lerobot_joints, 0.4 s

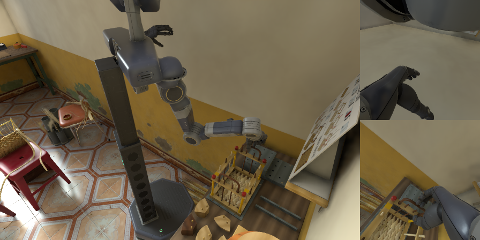R joints 10 22 43 101 23 -108 -68, 409 -371 246, 0 1 -100, 90 43 0, 27, tips 15 26 125, 23 68 125, 7 68 125, -10 40 66, -21 39 60. L joints 91 33 6 135 118 -94 -41, 280 317 601, 89 -2 -45, -35 58 -73, 96, tips 15 12 123, 21 -106 124, 4 -106 125, -13 -107 122, -28 -104 102. Torso joints 764. Base. Camera -178 -881 980, 31 72 -62, 90 -43 -5
{"right_j1.pos": 9.8, "right_j2.pos": 22.0, "right_j3.pos": 42.7, "right_j4.pos": 101.5, "right_j5.pos": 22.5, "right_j6.pos": -108.0, "right_j7.pos": -68.0, "right_grip.pos": 28, "right_thumb_x.pos": 14.7, "right_thumb_y.pos": 25.7, "right_thumb_z.pos": 124.6, "right_index_x.pos": 23.5, "right_index_y.pos": 67.8, "right_index_z.pos": 125.3, "right_middle_x.pos": 6.5, "right_middle_y.pos": 67.7, "right_middle_z.pos": 125.4, "right_ring_x.pos": -9.8, "right_ring_y.pos": 40.3, "right_ring_z.pos": 65.8, "right_little_x.pos": -21.4, "right_little_y.pos": 39.2, "right_little_z.pos": 59.6, "left_j1.pos": 91.3, "left_j2.pos": 32.9, "left_j3.pos": 5.9, "left_j4.pos": 134.7, "left_j5.pos": 117.7, "left_j6.pos": -93.8, "left_j7.pos": -40.7, "left_grip.pos": 100, "left_thumb_x.pos": 15.0, "left_thumb_y.pos": 12.0, "left_thumb_z.pos": 123.1, "left_index_x.pos": 21.1, "left_index_y.pos": -105.7, "left_index_z.pos": 124.2, "left_middle_x.pos": 4.0, "left_middle_y.pos": -106.2, "left_middle_z.pos": 125.3, "left_ring_x.pos": -12.5, "left_ring_y.pos": -106.9, "left_ring_z.pos": 121.5, "left_little_x.pos": -28.1, "left_little_y.pos": -104.4, "left_little_z.pos": 102.2, "t1.pos": 763.7, "forward.pos": 0.0, "left.pos": 0.0, "turn_left.pos": 0.0}

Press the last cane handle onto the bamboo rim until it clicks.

{"right_j1.pos": 9.5, "right_j2.pos": 20.8, "right_j3.pos": 42.9, "right_j4.pos": 100.7, "right_j5.pos": 23.0, "right_j6.pos": -105.9, "right_j7.pos": -68.9, "right_grip.pos": 28, "right_thumb_x.pos": 14.8, "right_thumb_y.pos": 25.2, "right_thumb_z.pos": 124.8, "right_index_x.pos": 23.4, "right_index_y.pos": 67.9, "right_index_z.pos": 125.3, "right_middle_x.pos": 6.4, "right_middle_y.pos": 67.8, "right_middle_z.pos": 125.7, "right_ring_x.pos": -9.8, "right_ring_y.pos": 40.5, "right_ring_z.pos": 65.6, "right_little_x.pos": -21.3, "right_little_y.pos": 39.3, "right_little_z.pos": 59.1, "left_j1.pos": 91.2, "left_j2.pos": 32.9, "left_j3.pos": 5.9, "left_j4.pos": 134.8, "left_j5.pos": 117.6, "left_j6.pos": -93.8, "left_j7.pos": -40.7, "left_grip.pos": 100, "left_thumb_x.pos": 15.0, "left_thumb_y.pos": 11.9, "left_thumb_z.pos": 123.1, "left_index_x.pos": 21.1, "left_index_y.pos": -105.6, "left_index_z.pos": 124.2, "left_middle_x.pos": 4.0, "left_middle_y.pos": -106.2, "left_middle_z.pos": 125.3, "left_ring_x.pos": -12.6, "left_ring_y.pos": -106.9, "left_ring_z.pos": 121.5, "left_little_x.pos": -28.2, "left_little_y.pos": -104.4, "left_little_z.pos": 102.2, "t1.pos": 763.6, "forward.pos": 0.1, "left.pos": -0.1, "turn_left.pos": 0.0}
